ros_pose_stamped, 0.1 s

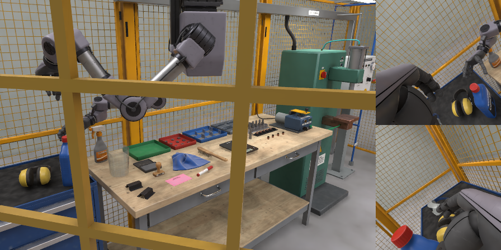R 605 -77 265, 4 93 -36, 100 -4 1, 92, tips 15 -6 124, 26 102 126, 5 102 126, -16 101 122, -38 94 107. L 576 195 518, 9 -7 -99, -53 84 -11, 49, tips 15 -15 124, 23 -78 125, 5 -79 125, -11 -40 66, -27 -38 59. Base. Camera 240 1313 731, -14 -94 -30, -99 15 1
right_pose: {position: {x: 0.6050, y: -0.0767, z: 0.2652}, orientation: {x: -0.595, y: -0.573, z: -0.410, w: 0.387}}
right_gripper: {position: 0.0924}
right_thumb: {thumb_x: 0.0151, thumb_y: -0.0057, thumb_z: 0.1244}
right_index: {index_x: 0.0255, index_y: 0.1019, index_z: 0.1256}
right_middle: {middle_x: 0.0050, middle_y: 0.1016, middle_z: 0.1257}
right_ring: {ring_x: -0.0157, ring_y: 0.1015, ring_z: 0.1218}
right_little: {little_x: -0.0379, little_y: 0.0936, little_z: 0.1073}
left_pose: {position: {x: 0.5760, y: 0.1955, z: 0.5175}, orientation: {x: -0.279, y: 0.958, z: -0.049, w: 0.035}}
left_gripper: {position: 0.0488}
left_thumb: {thumb_x: 0.0152, thumb_y: -0.0148, thumb_z: 0.1243}
left_index: {index_x: 0.0233, index_y: -0.0784, index_z: 0.1254}
left_middle: {middle_x: 0.0050, middle_y: -0.0787, middle_z: 0.1252}
left_ring: {ring_x: -0.0113, ring_y: -0.0402, ring_z: 0.0657}
left_little: {little_x: -0.0271, little_y: -0.0378, little_z: 0.0594}
base: {forward: 0.0000, left: 0.0000, turn_left: 0.000}

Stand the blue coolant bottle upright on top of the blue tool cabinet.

right_pose: {position: {x: 0.6043, y: -0.1039, z: 0.2945}, orientation: {x: -0.593, y: -0.573, z: -0.411, w: 0.389}}
right_gripper: {position: 0.0907}
right_thumb: {thumb_x: 0.0152, thumb_y: -0.0063, thumb_z: 0.1243}
right_index: {index_x: 0.0255, index_y: 0.0996, index_z: 0.1257}
right_middle: {middle_x: 0.0050, middle_y: 0.1004, middle_z: 0.1257}
right_ring: {ring_x: -0.0156, ring_y: 0.1003, ring_z: 0.1218}
right_little: {little_x: -0.0384, little_y: 0.0963, little_z: 0.1061}
left_pose: {position: {x: 0.5758, y: 0.1953, z: 0.5175}, orientation: {x: -0.279, y: 0.958, z: -0.048, w: 0.036}}
left_gripper: {position: 0.0485}
left_thumb: {thumb_x: 0.0151, thumb_y: -0.0149, thumb_z: 0.1243}
left_index: {index_x: 0.0231, index_y: -0.0784, index_z: 0.1254}
left_middle: {middle_x: 0.0050, middle_y: -0.0786, middle_z: 0.1252}
left_ring: {ring_x: -0.0115, ring_y: -0.0400, ring_z: 0.0652}
left_little: {little_x: -0.0271, little_y: -0.0378, little_z: 0.0589}
